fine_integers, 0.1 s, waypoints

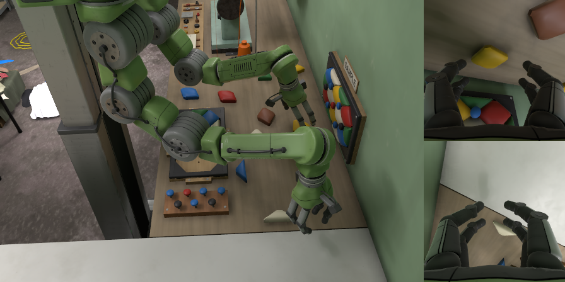R 503 -376 870, 10 -3 -99, -87 -49 -7, 34, tips 18 -25 147, 18 25 147, -18 25 147, -18 -25 147. L 546 66 850, 30 16 -94, -34 94 5, 100, tips 18 58 147, 18 -58 147, -18 -58 147, -18 57 147. Base. Camera 301 -971 1704, -4 73 -68, 100 0 -6
50295,-37644,86975,-26917,15759,-1570,3438,1843,-2524,14663,1842,2514,14679,-1842,2479,14655,-1842,-2515,14685,54598,6617,85012,-4682,27656,1535,9965,1842,5801,14706,1842,-5764,14709,-1842,-5760,14683,-1842,5738,14662,0,0,0

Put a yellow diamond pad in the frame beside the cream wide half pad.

50267,-37641,86954,-26935,15737,-1498,3497,1844,-2551,14658,1842,2564,14673,-1842,2425,14667,-1842,-2544,14692,56841,6619,84541,-6166,27048,1284,9985,1842,5815,14703,1842,-5798,14704,-1842,-5791,14679,-1842,5750,14738,-14,-17,-2
